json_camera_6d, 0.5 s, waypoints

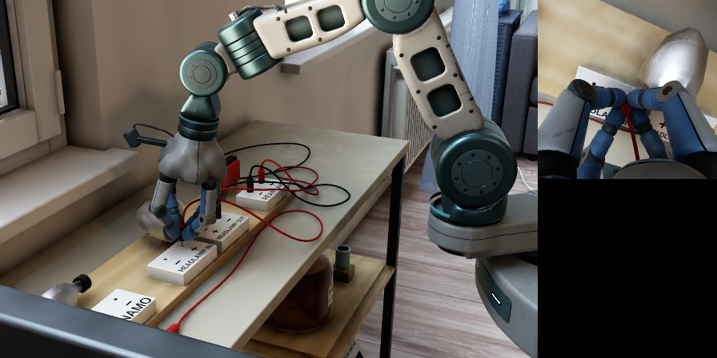R -137 77 1161, -18 91 37, 73 -13 67, 10, tips 0 -15 155, 13 0 155, 0 14 155, -15 0 155. Base. Camera 576, 0 -93 -37
{"arm": {"position": [-0.137, 0.077, 1.161], "rotation": [-0.662, -0.390, 0.640, 0.729, -0.132, 0.672], "gripper": 0.010, "thumb": [0.000, -0.015, 0.155], "index": [0.013, 0.000, 0.155], "middle": [0.000, 0.014, 0.155], "ring": [-0.015, 0.000, 0.155]}, "base": [0.000, 0.000, 0.000]}

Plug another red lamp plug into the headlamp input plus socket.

{"arm": {"position": [-0.137, 0.094, 1.169], "rotation": [-0.663, -0.381, 0.644, 0.730, -0.141, 0.668], "gripper": 0.000, "thumb": [0.000, -0.007, 0.152], "index": [0.001, 0.000, 0.148], "middle": [0.000, 0.002, 0.149], "ring": [-0.002, 0.000, 0.148]}, "base": [0.000, 0.000, 0.001]}
